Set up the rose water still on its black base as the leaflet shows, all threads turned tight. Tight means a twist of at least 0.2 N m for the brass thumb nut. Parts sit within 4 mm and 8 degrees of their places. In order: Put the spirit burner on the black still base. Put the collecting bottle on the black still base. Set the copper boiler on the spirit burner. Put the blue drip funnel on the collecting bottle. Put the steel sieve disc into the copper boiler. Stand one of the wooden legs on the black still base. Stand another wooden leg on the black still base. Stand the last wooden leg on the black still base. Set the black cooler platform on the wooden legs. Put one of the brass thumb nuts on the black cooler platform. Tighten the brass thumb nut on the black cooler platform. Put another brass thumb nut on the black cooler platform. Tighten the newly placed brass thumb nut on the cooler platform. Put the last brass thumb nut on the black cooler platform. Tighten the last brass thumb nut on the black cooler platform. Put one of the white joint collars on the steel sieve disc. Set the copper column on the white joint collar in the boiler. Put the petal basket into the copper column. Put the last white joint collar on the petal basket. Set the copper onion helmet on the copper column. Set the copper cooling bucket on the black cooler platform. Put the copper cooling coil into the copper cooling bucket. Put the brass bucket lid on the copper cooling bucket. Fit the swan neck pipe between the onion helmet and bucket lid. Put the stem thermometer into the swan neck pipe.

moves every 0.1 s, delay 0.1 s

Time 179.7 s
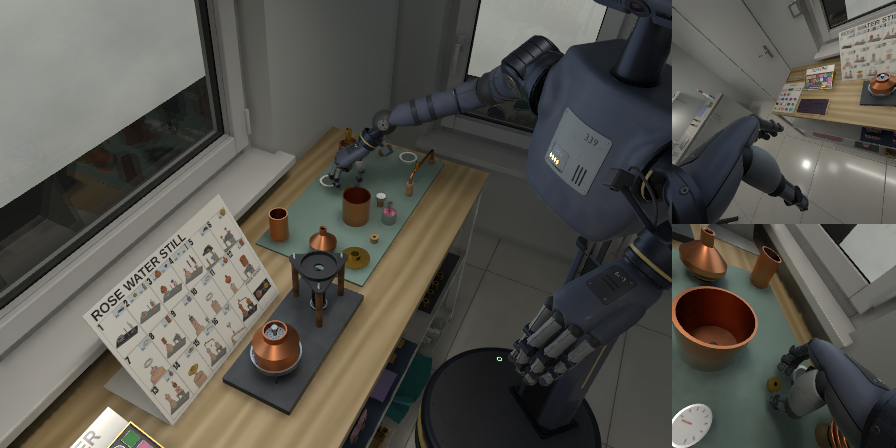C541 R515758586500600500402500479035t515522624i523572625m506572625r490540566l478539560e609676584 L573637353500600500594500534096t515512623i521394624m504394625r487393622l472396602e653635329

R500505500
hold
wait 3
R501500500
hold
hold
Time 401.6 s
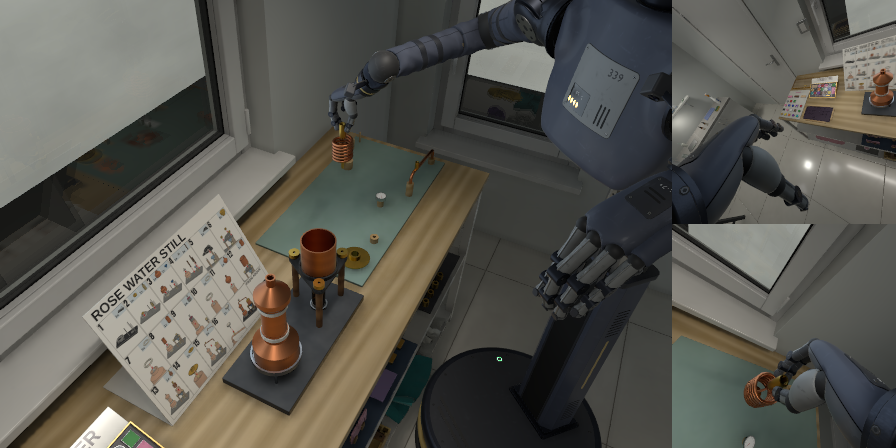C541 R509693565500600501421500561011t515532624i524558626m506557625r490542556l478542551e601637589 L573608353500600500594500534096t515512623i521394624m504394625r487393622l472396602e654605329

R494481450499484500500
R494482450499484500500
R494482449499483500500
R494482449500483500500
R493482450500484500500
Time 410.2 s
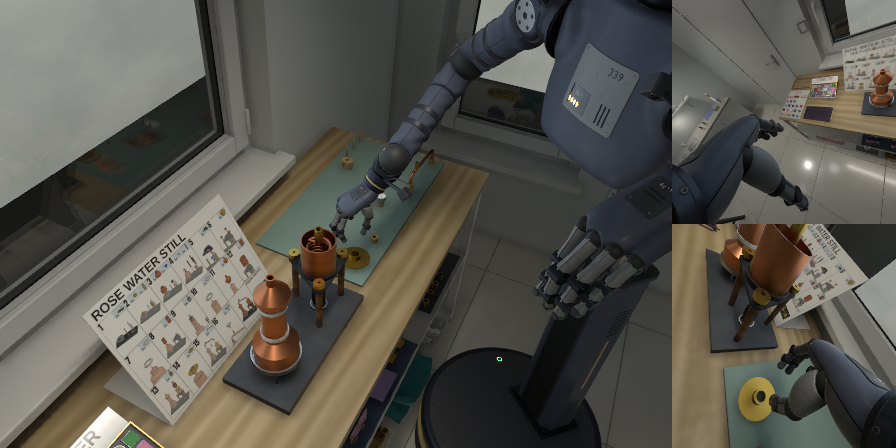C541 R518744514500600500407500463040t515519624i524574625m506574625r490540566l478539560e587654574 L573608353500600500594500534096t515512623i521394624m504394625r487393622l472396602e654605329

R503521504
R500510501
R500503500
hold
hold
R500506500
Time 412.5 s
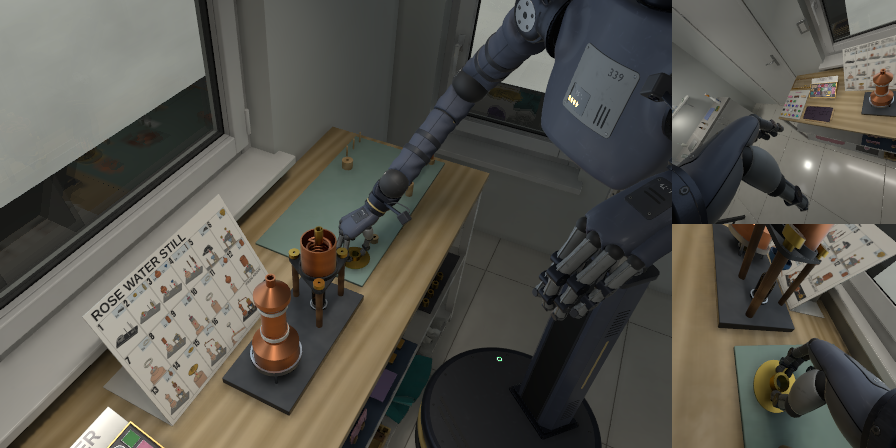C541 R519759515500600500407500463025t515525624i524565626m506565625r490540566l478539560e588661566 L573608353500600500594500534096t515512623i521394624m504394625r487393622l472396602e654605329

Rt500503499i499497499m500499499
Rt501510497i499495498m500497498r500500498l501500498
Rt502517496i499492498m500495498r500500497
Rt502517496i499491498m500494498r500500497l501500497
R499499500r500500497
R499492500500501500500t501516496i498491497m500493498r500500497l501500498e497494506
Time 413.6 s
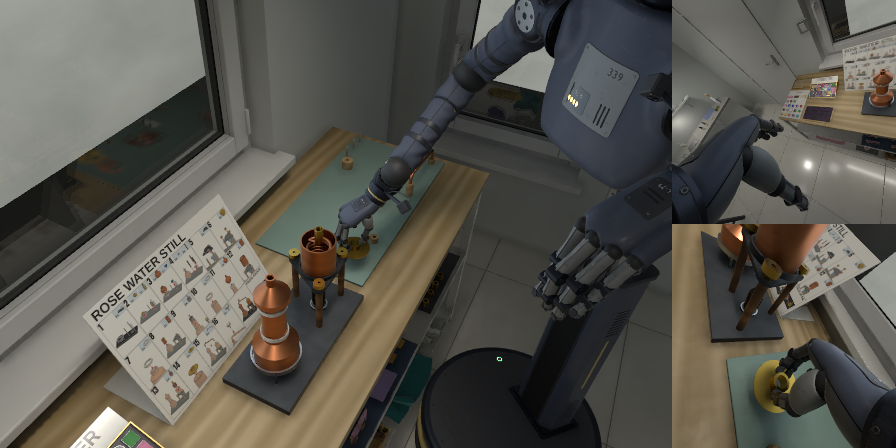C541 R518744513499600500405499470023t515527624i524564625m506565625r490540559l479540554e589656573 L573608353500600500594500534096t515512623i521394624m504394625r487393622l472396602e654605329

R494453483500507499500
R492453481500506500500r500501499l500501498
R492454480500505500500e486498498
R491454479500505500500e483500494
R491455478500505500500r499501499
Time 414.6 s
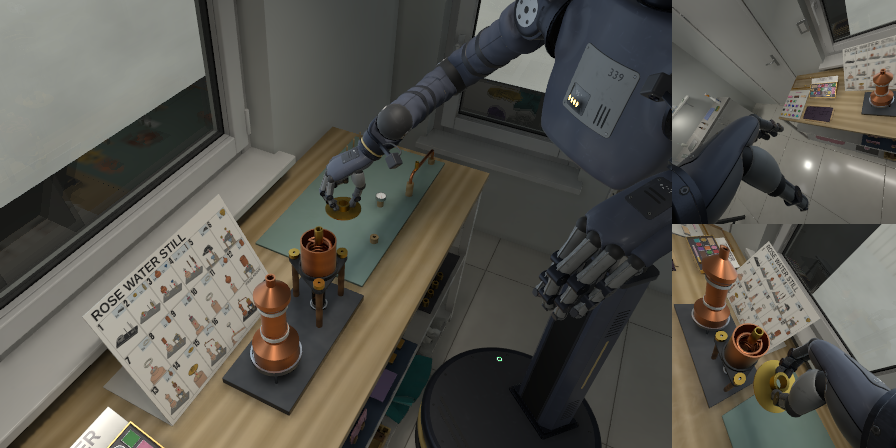C541 R509696492500600500401500490023t515527624i524564625m506565625r490542556l478541551e574657564 L573608353500600500594500534096t515512623i521394624m504394625r487393622l472396602e654605329

R485458474500503500500
R484459475500503500500e467497468
R483462476500502500500
R484466478
R488476483500501500500
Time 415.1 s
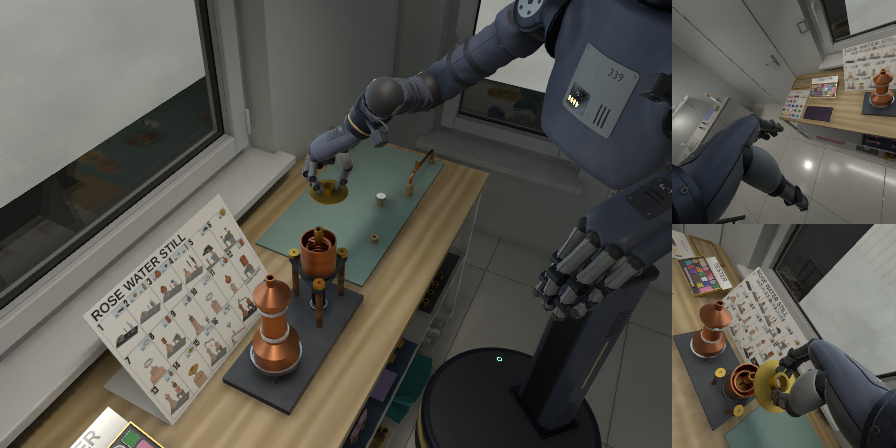C541 R499671477500600500400500495023t515527624i524564625m506565625r490542556l478541551e554657543 L573608353500600500594500534096t515512623i521394624m504394625r487393622l472396602e654605329

R491486489
R495493495
hold
hold
hold
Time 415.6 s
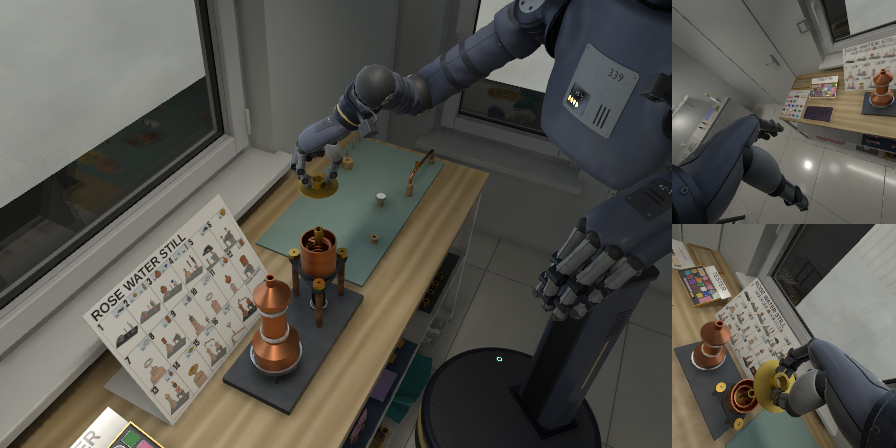C541 R496666472500600500400500496023t515527624i524564625m506565625r490542556l478541551e551655539 L573608353500600500594500534096t515512623i521394624m504394625r487393622l472396602e654605329

R501510500
R501520500499500501500
R501530501
R501537501499501501500
R500539501
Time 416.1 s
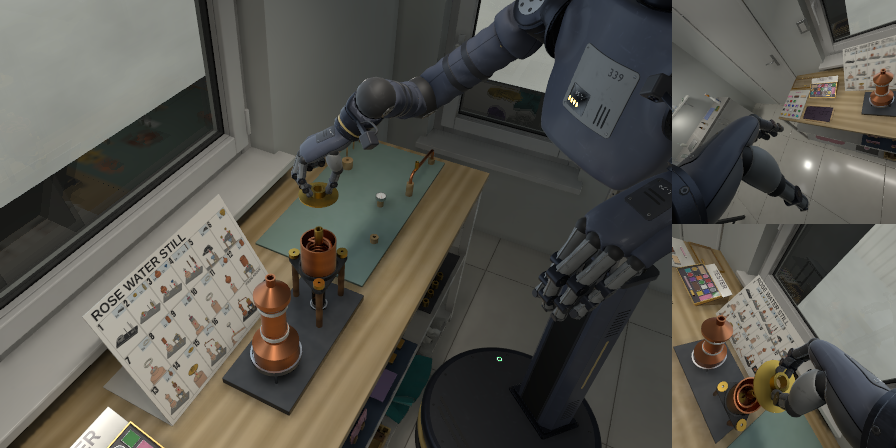C541 R496676473499600499400499496023t515527624i524564625m506565625r490542556l478541551e556659541 L573608353500600500594500534096t515512623i521394624m504394625r487393622l472396602e654605329

R500536501
R500528500
R501521500e506502504
R501511500
hold
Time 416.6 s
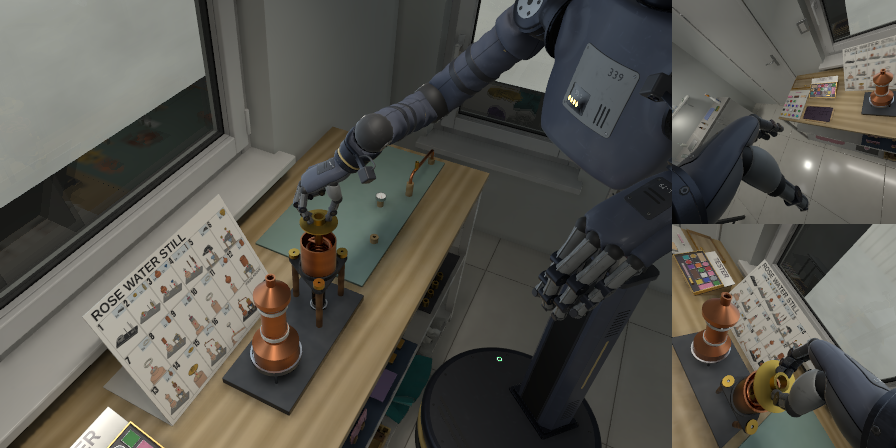C541 R496692473499600499400499497023t515527624i524564625m506565625r490542556l478541551e561662543 L573608353500600500594500534096t515512623i521394624m504394625r487393622l472396602e654605329

hold
R500500500
R500502500
R500504500
R500504500
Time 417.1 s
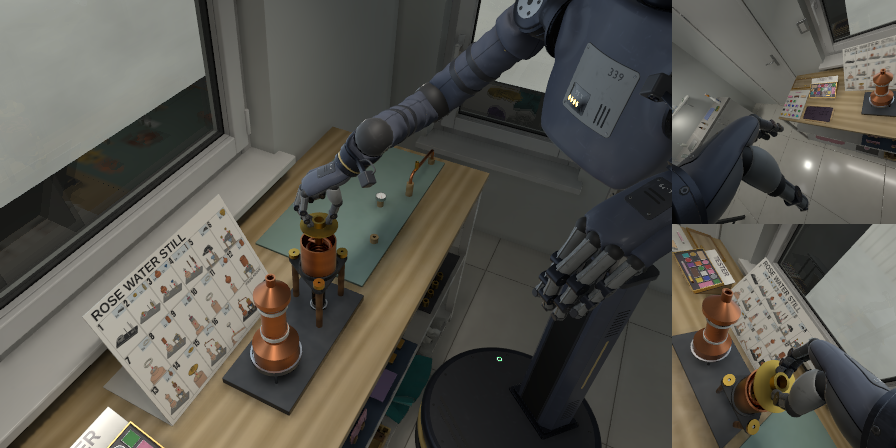C541 R496693473499600499400499497023t515527624i524564625m506565625r490542556l478541551e562662543 L573608353500600500594500534096t515512623i521394624m504394625r487393622l472396602e654605329

R500503500
R500503500
R500503500
R500503500
R500503500
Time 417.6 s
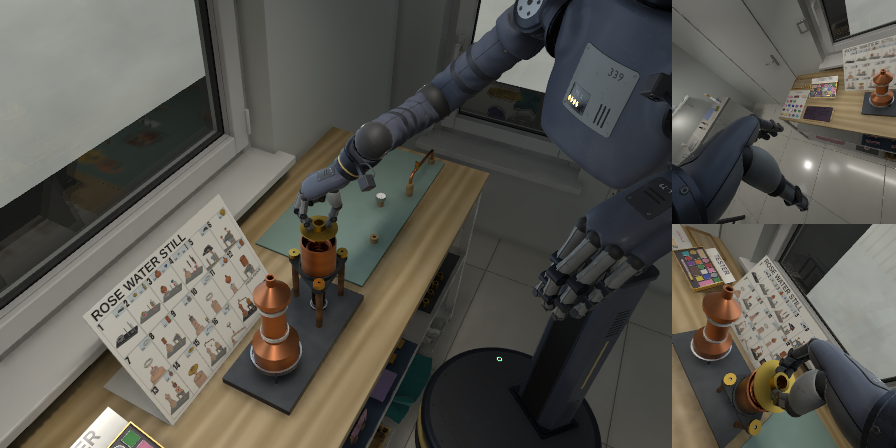C541 R496695473499600499400499497023t515527624i524564625m506565625r490542556l478541551e562663543 L573608353500600500594500534096t515512623i521394624m504394625r487393622l472396602e654605329

R500504500
R500505500
R500505501
R500505501
R499505501t502516496i499492498m499493497r500501500
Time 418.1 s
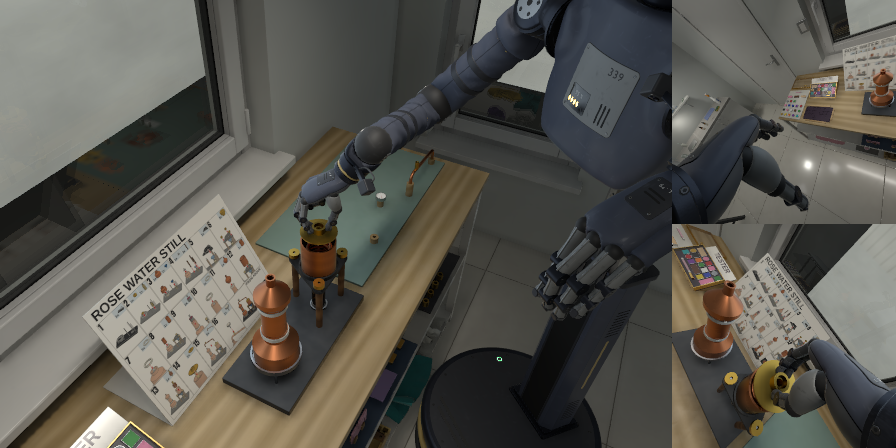C541 R496698473499600499400499497023t515527624i524564625m506565625r490542556l478541551e563663543 L573608353500600500594500534096t515512623i521394624m504394625r487393622l472396602e654605329

R500505500
R500505500
R500505500
R500505500
R500505500
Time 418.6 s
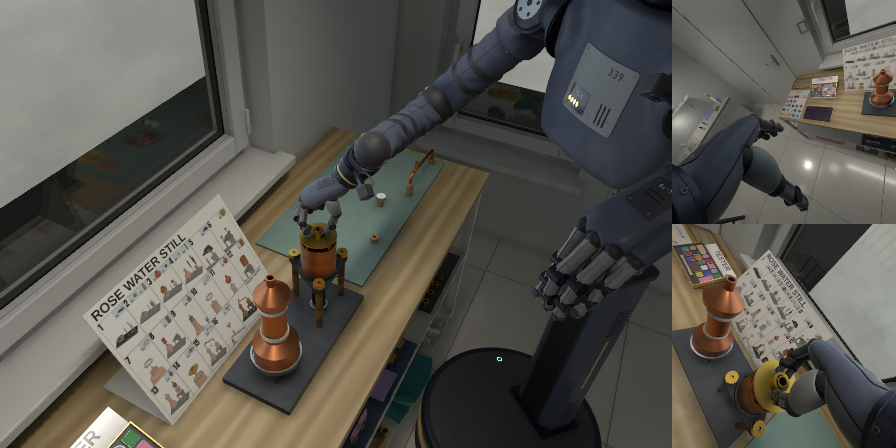C541 R496701473499600499400499497023t516527624i524564626m506564625r490543556l478541551e564664543 L573608353500600500594500534096t515512623i521394624m504394625r487393622l472396602e654605329

R500505500
R500505500
R500505500
R500504501
R500502501
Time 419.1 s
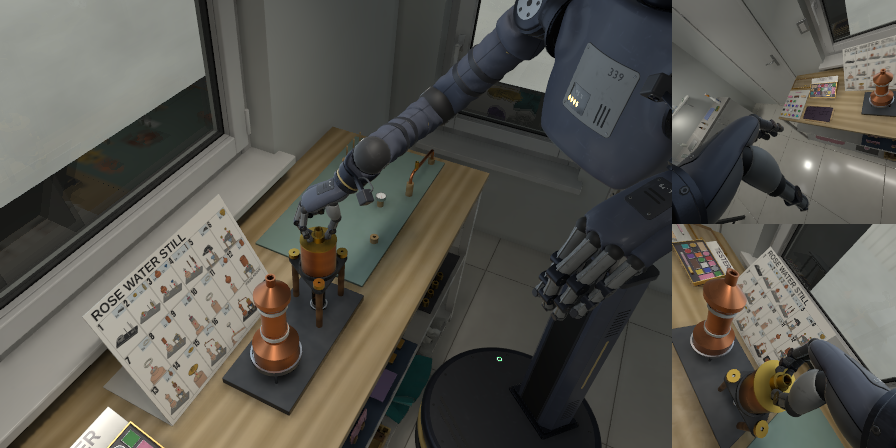C541 R496704473499600499400499497022t516527624i524564626m506564625r490543556l478541551e565664543 L573608353500600500594500534096t515512623i521394624m504394625r487393622l472396602e654605329

hold
Rt500516496i499491497
hold
R500501500t500512497i499493498m500495498
Rt500504499i499498499m500498499
Rt500499500i500501500m500501500
Rt500498500i500502500m500502500
Rt500497500i500503500m500503500
Rt500497500i500503500m500503500
Rt500497500
Rt500497500
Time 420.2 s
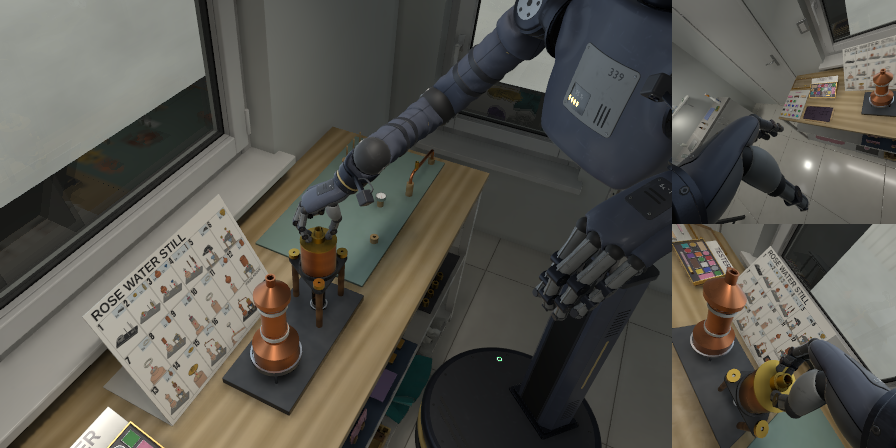C541 R496704473499600499400499497029t515524624i524568626m506568625r490543556l478541551e565664543 L573608353500600500594500534096t515512623i521394624m504394625r487393622l472396602e654605329

hold
Rt500497500
R500500500
R500495500t500498501i499501500
R500489500
R499483501t500502500i500502500m500501500r500498503l500499503
R500480500r500497504
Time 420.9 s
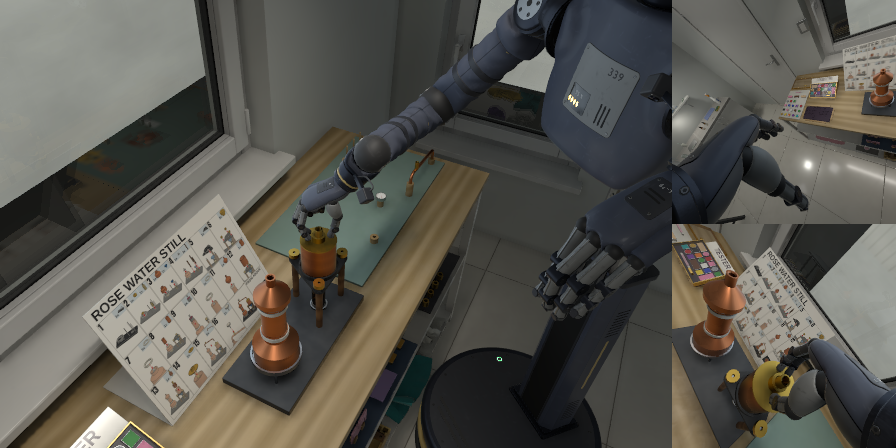C541 R496701473499600499400499497034t515521624i524569626m506569625r490543556l478541551e564664543 L573608353500600500594500534096t515512623i521394624m504394625r487393622l472396602e654605329

R500483500i500501500r500498506l501498506
R500488500m501501500
R500493500l500500503
Rr500500502l500500502
Rr500500502
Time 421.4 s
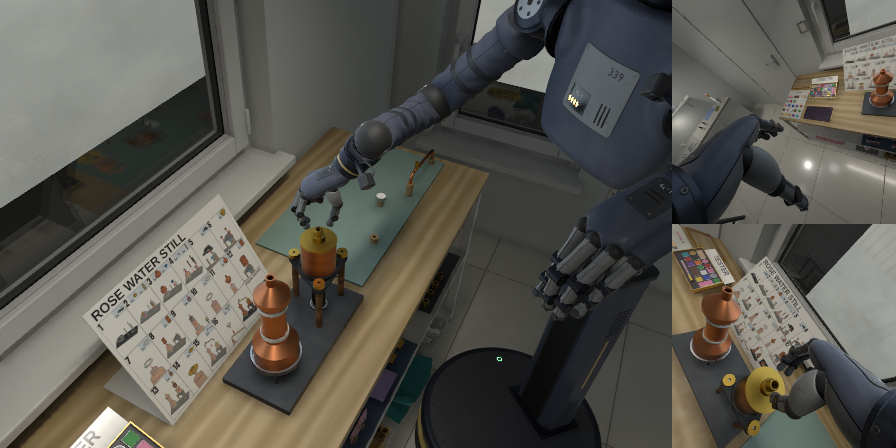C541 R496694473499600499400499497033t515523624i524571626m506570625r490540563l478539557e562663543 L573608353500600500594500534096t515512623i521394624m504394625r487393622l472396602e654605329

Rr500500502
R500499500t500503501i500496500m500496501r500500502l501500501
R500491500t500504501
R500480500t499504500m500497500
R500466502t500508498i499495499m500496498r500500499e487491502
R500455505t500501500i500499500m500499500r501500500
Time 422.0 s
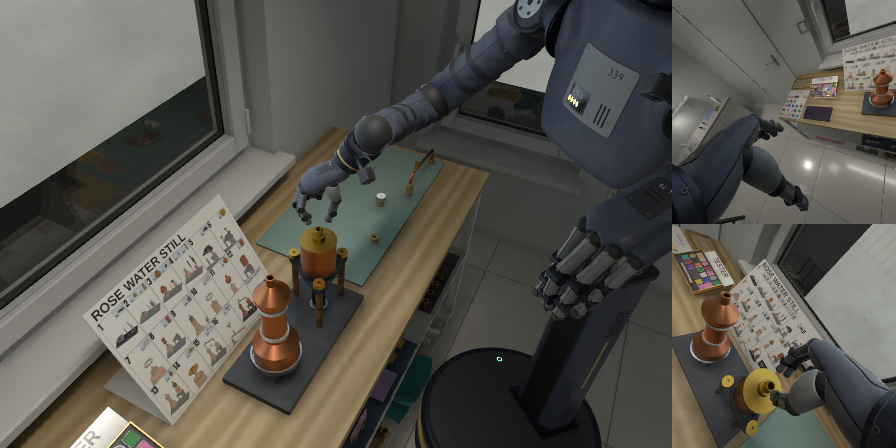C541 R496688473499600499400499497025t515527624i524567626m507567625r490540566l479539559e559661543 L573608353500600500594500534096t515512623i521394624m504394625r487393622l472396602e654605329

R500449509500501500500r500500501
R501449514r500500501
R502453524500502499500i500501500m500501500
R503461534
R503476544500502500500
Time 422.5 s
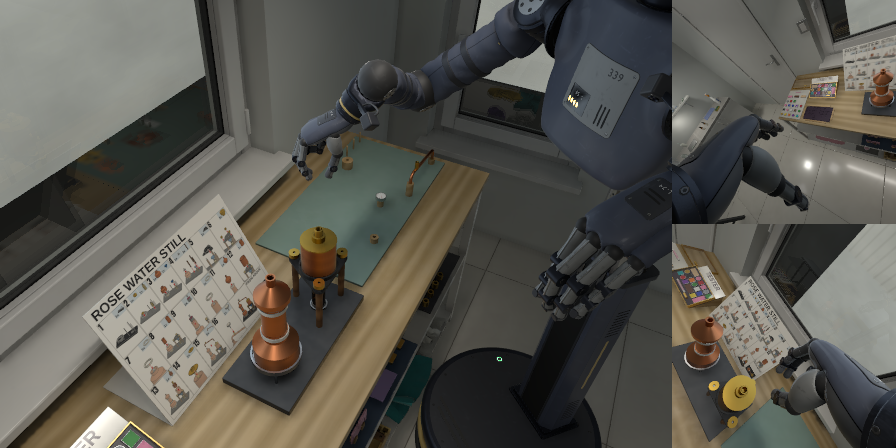C541 R496661482499600499400499499024t515527625i524566625m507566626r490540566l479539559e553653547 L573608352500600500594500534096t515512623i521394624m504394625r487393622l472396602e654605329

R504491551500503500500e517488543
R505504553500503499500
R505512553500503499500
R507516551500503500500
R510517550501503500500
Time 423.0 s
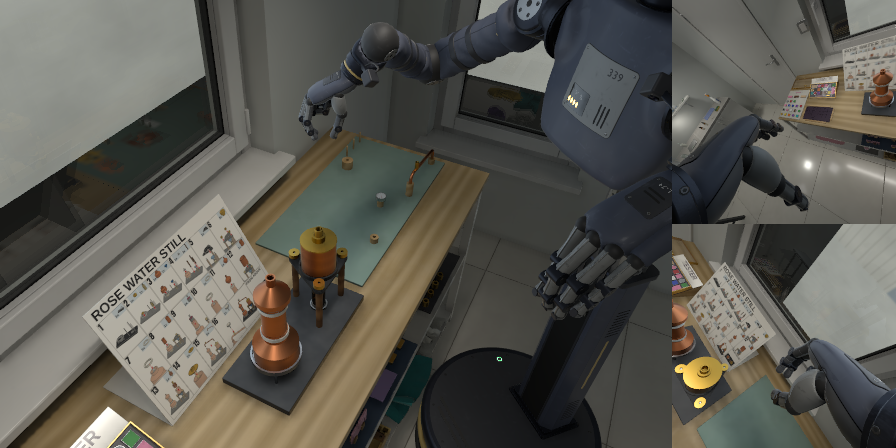C541 R499661510499600498400499504024t515527625i524566625m507567626r490540566l479539559e569647572 L573608353500600500594500534096t515512623i521394624m504394625r487393622l472396602e654605329

R514517550501504500500
R517516549500504500500
R520516547500504500500e553498517
R523515547501505500500
R527515546501505499500
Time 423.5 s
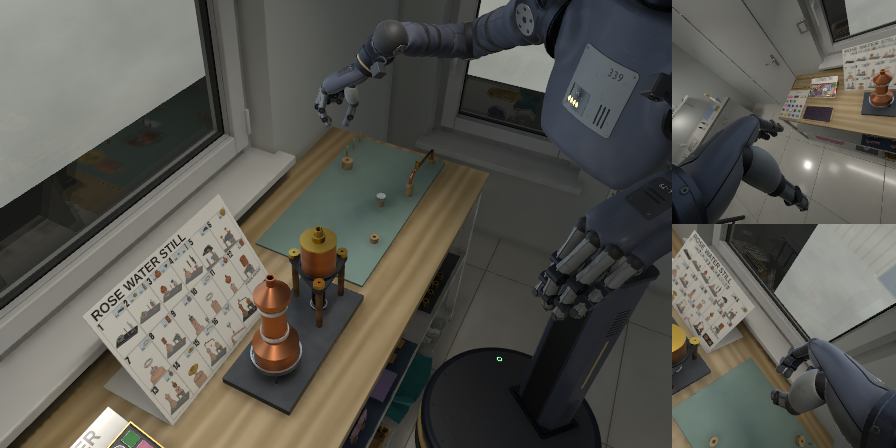C541 R508670537499600498401499511024t515527625i524566625m507567626r490540566l479539559e597643585 L573608353500600501594500534096t515512623i521394624m504394625r487393622l472396602e654605329

R530514544501505499500
R532515542501506500500
R533517541501506500500
R533520539501506499500
R533523537500506499500
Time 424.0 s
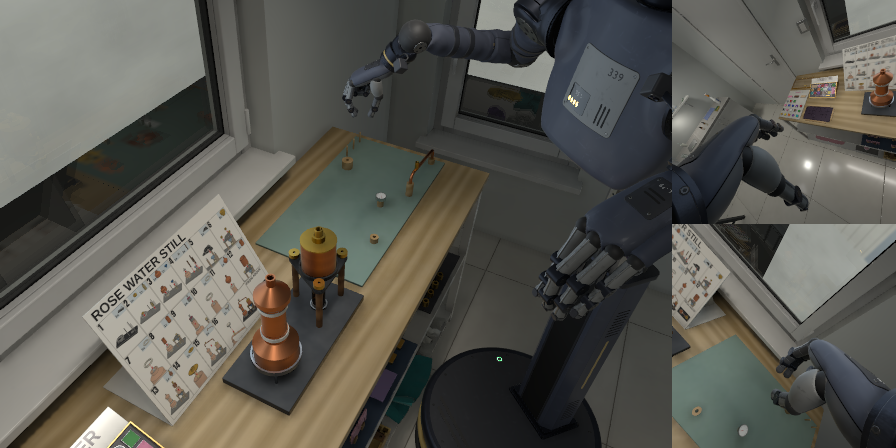C541 R525678560499600499402499522024t515527625i524566625m507567626r490540566l479539559e628645580 L573608353500600500594500534096t515512623i521394624m504394625r487393622l472396602e654605329

R532526535500505500500
R532528534501505500500e539505474
R531530532501506500500e533507472
R531532530500506500500e527509471
R530534530500506500500e522510471
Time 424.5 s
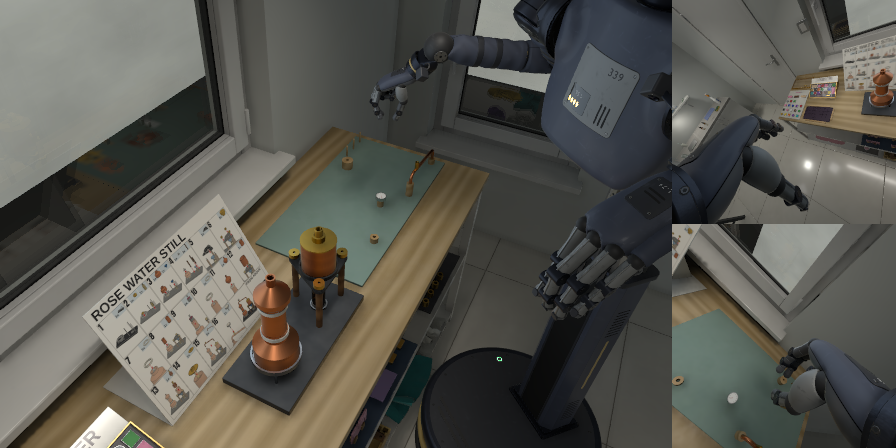C541 R543693579499600499405499532024t515527625i524566625m507567626r490540566l479539559e648647566 L573608353500600500594500534096t515512623i521394624m504394625r487393622l472396602e654605329

R529536528500506499500e517506477
R529536527501505499500
R529537527501505500500
R529538527500505500500
R529538526500505500500
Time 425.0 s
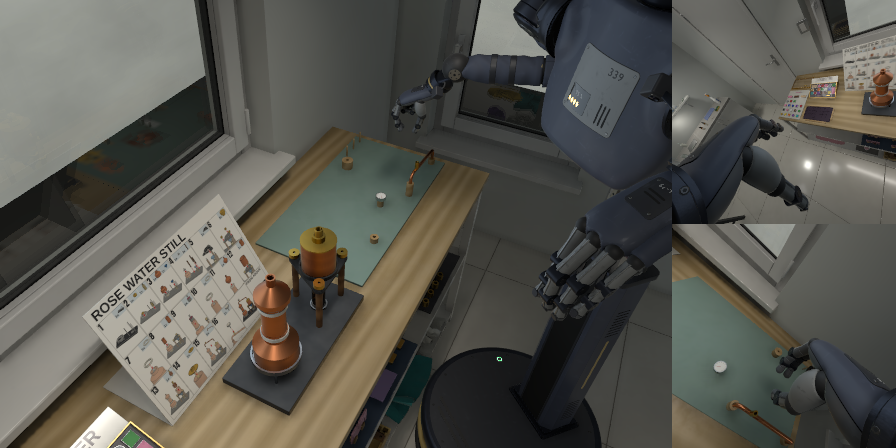C541 R560714595500600500409500541024t515527625i524566625m507567626r490540566l479539559e655648558 L573608353500600500594500534096t515512623i521394624m504394625r487393622l472396602e654605329

R527536525501504500500
R525533523501503500500
R518526517500502500500
R511518511500502500500
R505509505
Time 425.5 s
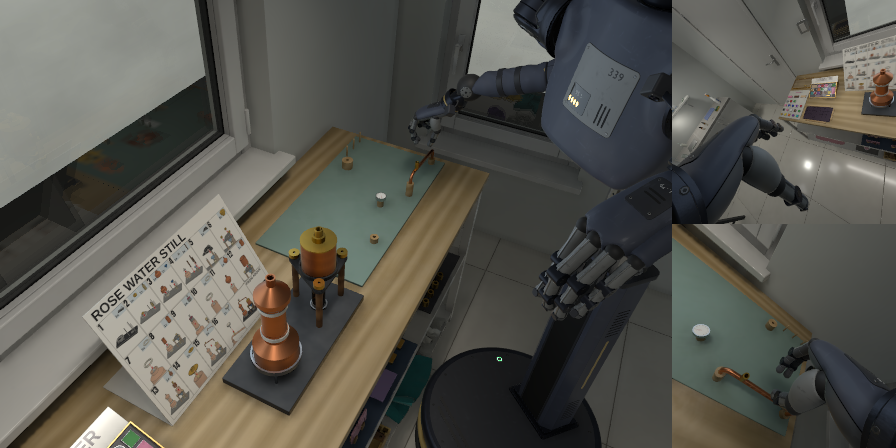C541 R572731606500600500412500547024t515527625i524566625m507567626r490540566l479539559e655646560 L573608353500600500594500534096t515512623i521394624m504394625r487393622l472396602e654605329

hold
hold
hold
hold
R500506500
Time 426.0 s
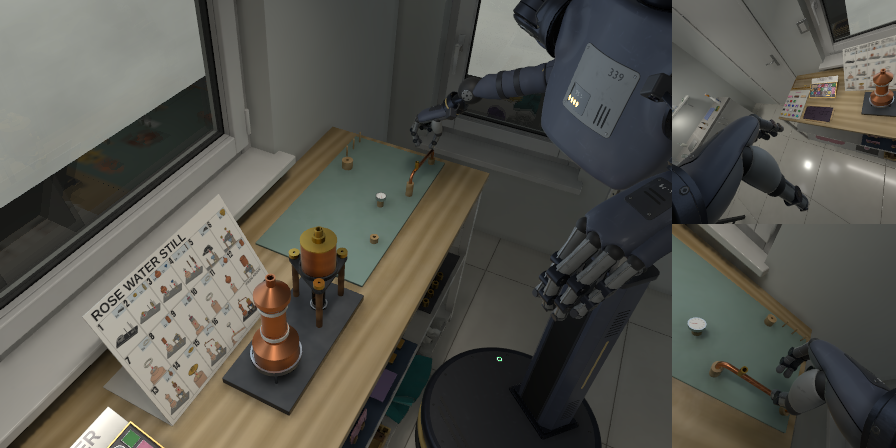C541 R573732607500600500412500547024t515527625i524566625m507567626r490540566l479539559e655647560 L573608353500600500594500534096t515512623i521394624m504394625r487393622l472396602e654605329

R500513499
R499520499
R499524499
R500523500
R500520500
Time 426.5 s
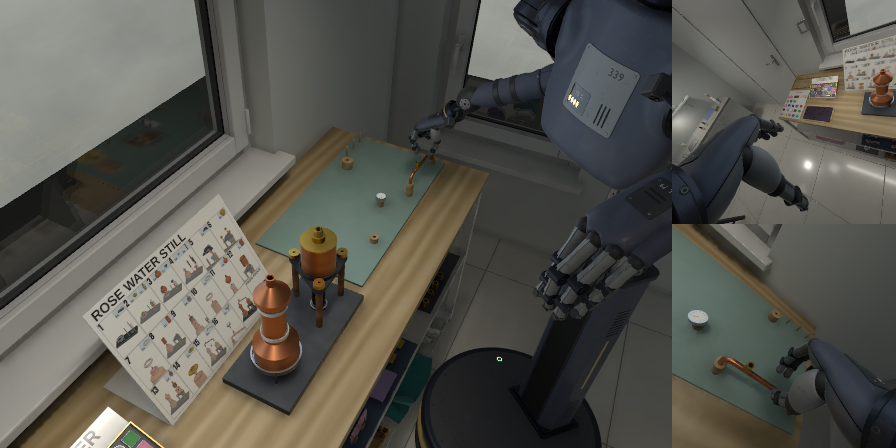C541 R573742606500600500412500547024t515527625i524566625m507567626r490540566l479539559e650650561 L573608353500600500594500534096t515512623i521394624m504394625r487393622l472396602e654605329

R500515500
R500510500
hold
hold
hold
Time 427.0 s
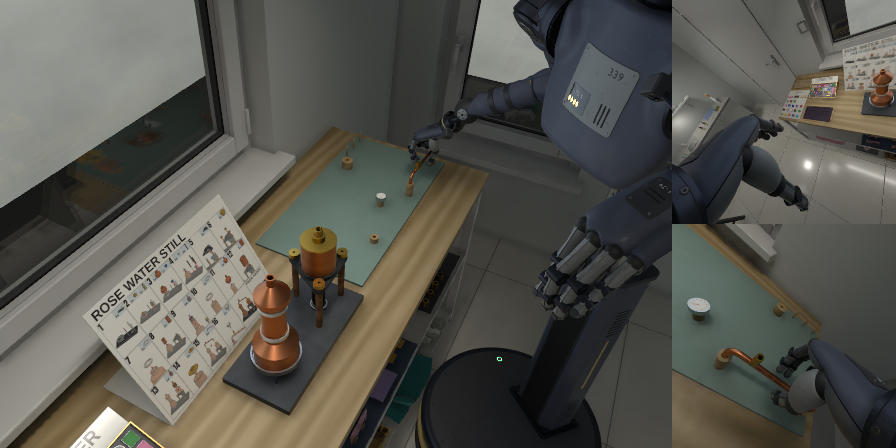C541 R573748606500600500412500547024t515527625i524566625m507567626r490540566l479539559e648652562 L573608353500600500594500534096t515512623i521394624m504394625r487393622l472396602e654605329

Rt500506500i500495500m500494500
hold
Rt500506500i500495500m500494500
Rt500505500i500495500m500494500
Rt500505500i500495500m500494500
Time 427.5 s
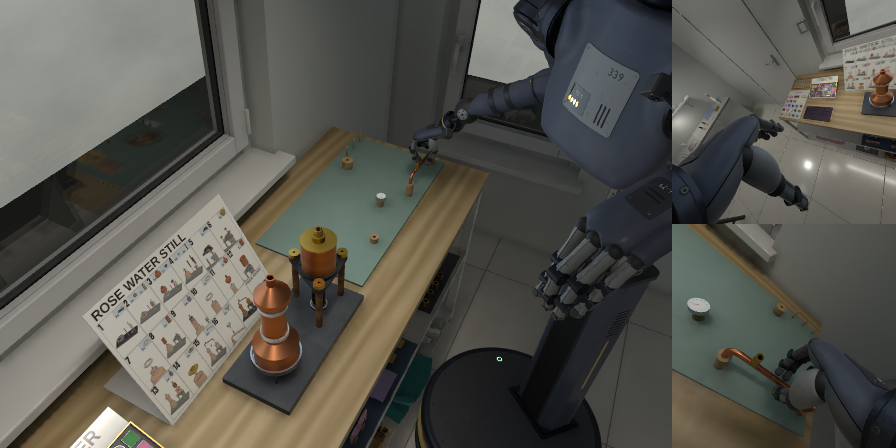C541 R573748606500600500412500548011t515534625i524560626m507559626r490540566l479539559e648652562 L573608353500600500594500534096t515512623i521394624m504394625r487393622l472396602e654605329

Rt500505500i500494500m500494500
Rt500501499i500494500m500499499
Rt500504499i500498500m499497499
R500501500t500511497i499497499m499495498r500500499l500500499
Rt501516495i498495497m499493497r500500497l500500497
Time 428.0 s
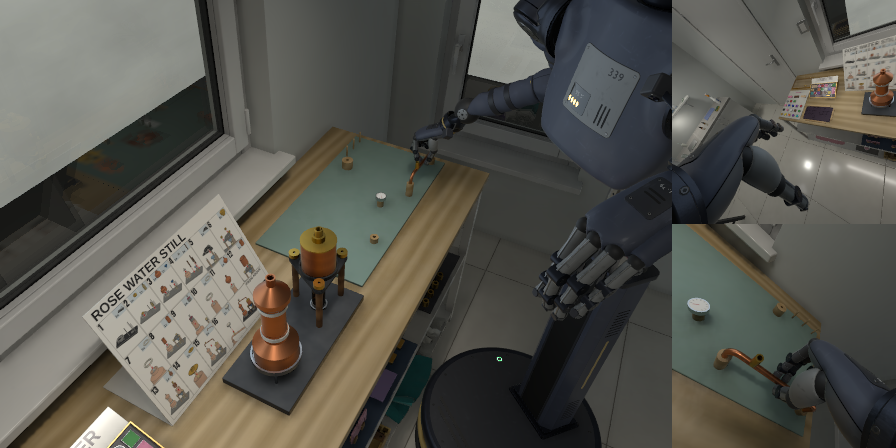C541 R573748606500600500412500548006t515535625i524556626m506556626r490540566l479539559e648652562 L573608353500600500594500534096t515512623i521394624m504394625r487393622l472396602e654605329

Rt502518494i498493497m500492496
Rm500491496r500500497l501500497
R500495500i499493497r500500497
R500486500r500500497l501501498
R499475499
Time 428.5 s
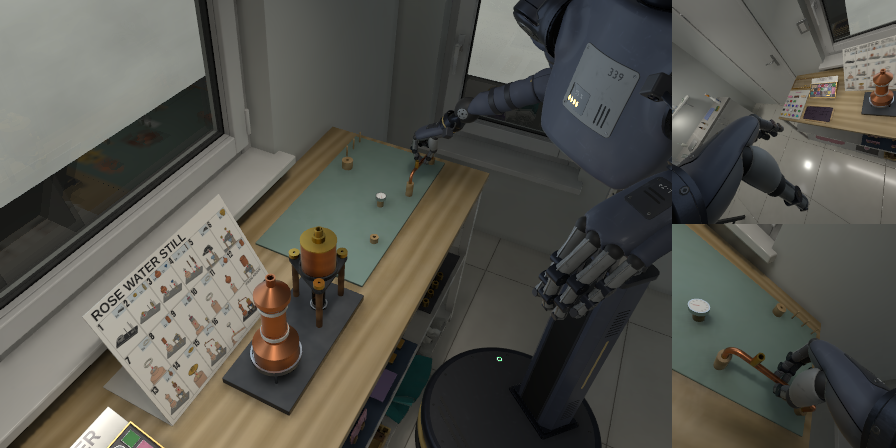C541 R573745607500600500412500548005t515536625i524556625m507556626r490540561l479540555e649651561 L573608353500600500594500534096t515512623i521394624m504394625r487393622l472396602e654605329

R496466496r500500497l500500498
R491460491
R485456484r500501497l500500498
R480457478
R475460475
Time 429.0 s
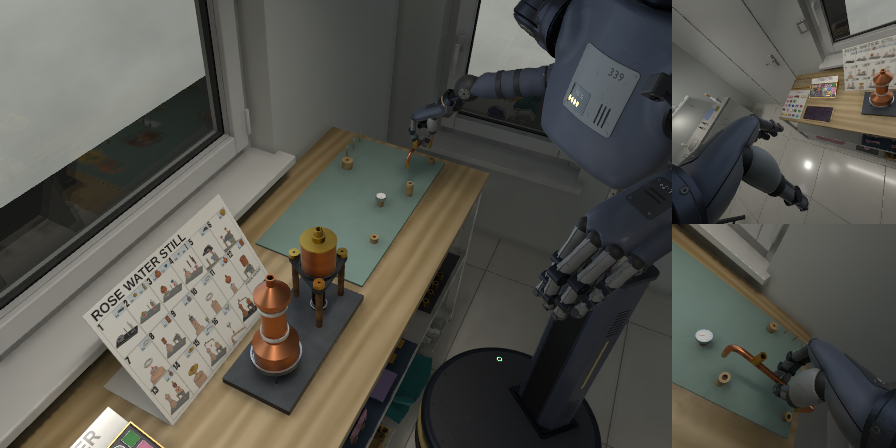C541 R567723600500600500412500548005t516536625i524556625m507556626r490541557l479540552e656649556 L573608353500600500594500534096t515512623i521394624m504394625r487393622l472396602e654605329

R472463472r499501499l500501499
R471465470
R470467469
R469468468r500502499l500501499
R468470466
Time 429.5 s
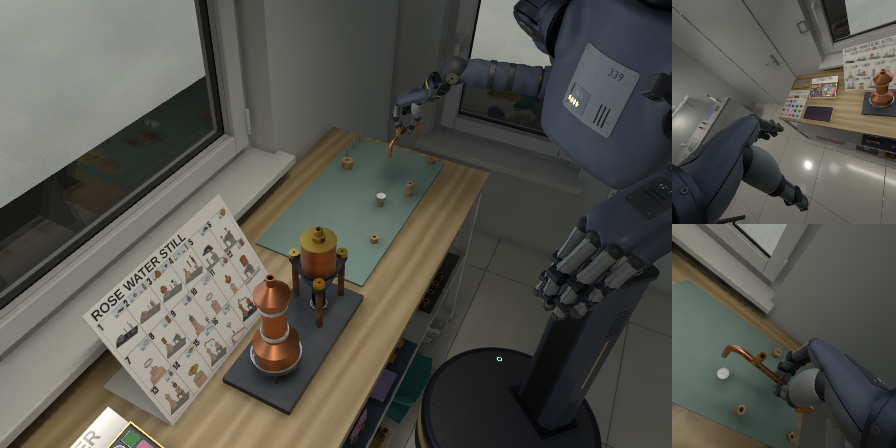C541 R551704583500600500412500548005t516536625i524556625m507556626r490542556l478541551e650656553 L573608353500600500594500534096t515512623i521394624m504394625r487393622l472396602e654605329

R469472465
R469473464
R470475462
R471477460
R472479459500499499500
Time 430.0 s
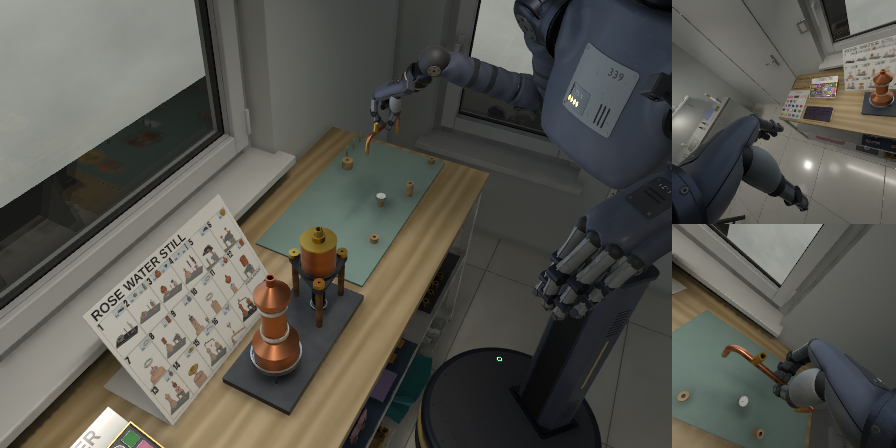C541 R534690563500600500412500548005t516536625i524556625m507556626r490543556l478542550e632666554 L573608353500600500594500534096t515512623i521394624m504394625r487393622l472396602e654605329

R472481457
R473483455
R475486453
R476489452
R477491451
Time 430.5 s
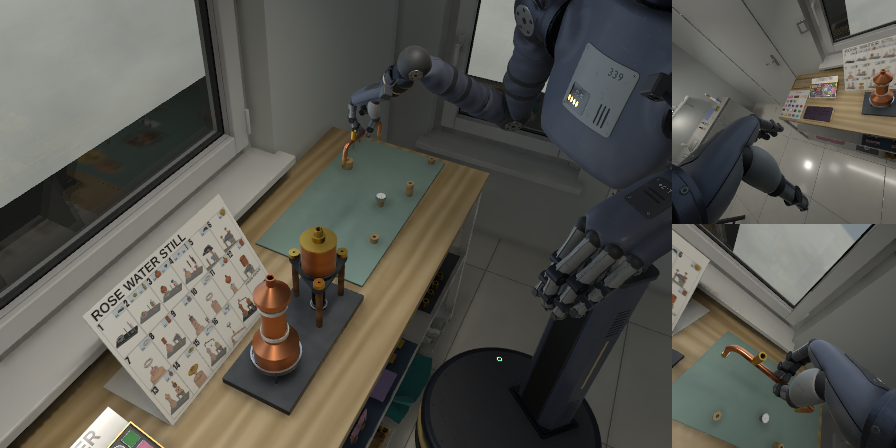C541 R519681538500600500412500547005t516536625i524556625m507556626r490543556l478542550e607673549 L573608353500600500594500534096t515512623i521394624m504394625r487393622l472396602e654605329

R478493451
R479494450
R479495450499499500500
R479496450
R480496450
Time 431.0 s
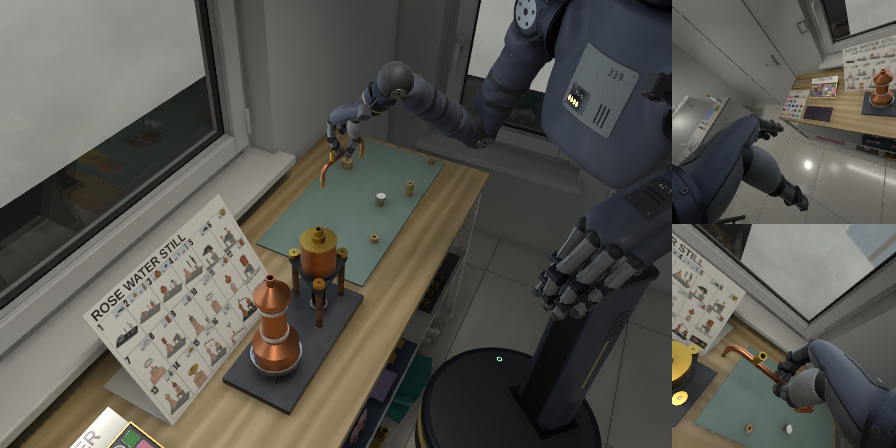C541 R507678510501600500412501547005t516536625i524556625m507556626r490543556l478542550e586676533 L573608353500600500594500534096t515512623i521394624m504394625r487393622l472396602e654605329

R480497449
R480498449
R481498449
R481499450
R481500450e479489467
